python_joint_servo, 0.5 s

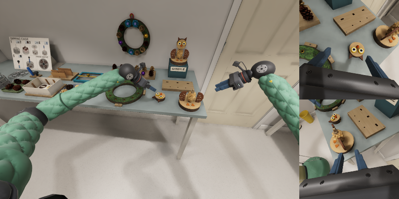R joints 37 49 -22 105 -89 83 -39, 779 -309 155, 19 68 -71, 96 -28 -1, 32. L joints 53 46 -55 115 -120 63 13, 790 111 116, 48 -50 -72, -72 -69 0, 102. Torso joints 640. Base. Camera 146 11 586, 73 11 -67, 15 -99 0
right.servo_j([0.645, 0.850, -0.383, 1.832, -1.546, 1.451, -0.676])
right.gripper.move(0.032)
left.servo_j([0.922, 0.802, -0.953, 2.015, -2.100, 1.100, 0.231])
left.gripper.move(0.102)
torso.move(0.640)
base.move(0.000, 0.000, 0.000)

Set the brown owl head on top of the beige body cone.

right.servo_j([0.635, 0.935, -0.336, 1.882, -1.682, 1.391, -0.400])
left.servo_j([0.868, 0.675, -1.004, 1.982, -2.329, 1.098, 0.388])
base.move(0.000, 0.000, 0.001)
